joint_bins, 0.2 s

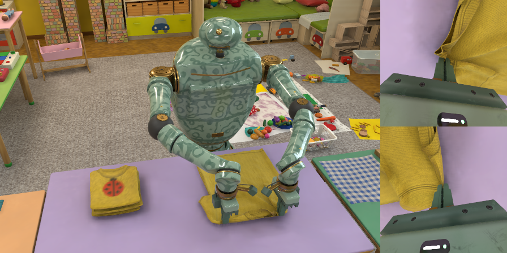R joints 103 16 -98 58 121 -95 -19, 662 -128 764, 0 1 -100, 100 0 0, 2. L joints 102 4 -97 43 122 -97 -21, 674 74 762, -1 -1 -100, -100 -1 1, 3. Torso joints 168. Base. Camera 1423 -425 1683, -81 19 -55, 23 97 -1

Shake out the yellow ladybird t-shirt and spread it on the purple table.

128 127 128 126 128 128 127 0 128 127 129 125 128 127 126 0 128 128 128 128
